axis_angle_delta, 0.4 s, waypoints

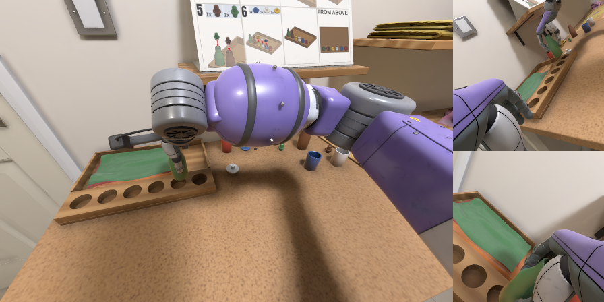R 547 2 114, 12 -1 -99, 98 14 12, 34, tips 16 19 124, 24 69 125, 7 68 125, -10 43 55. L 414 389 98, 24 -24 -94, -66 67 -34, 51, tips 15 -14 124, 21 -80 125, 4 -80 125, -13 -81 122. Base. Head -17 36. Camera 214 -26 370, 77 -24 -59, -29 -96 0

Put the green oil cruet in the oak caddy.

right position: 0.7 14.9 -0.4; rotation: 0.07 -0.05 1.00 4.6; gripper: 2.0; thumb: 0.1 2.2 -0.5; index: -0.1 -1.0 -0.3; middle: 0.0 -1.0 -0.4; ring: 0.0 0.0 0.1
left position: 0.0 0.0 0.0; rotation: -0.92 -0.40 -0.02 0.1; gripper: 5.1; thumb: 0.0 0.0 0.0; index: 0.0 0.1 0.0; middle: 0.0 0.1 0.0; ring: 0.0 0.1 0.0
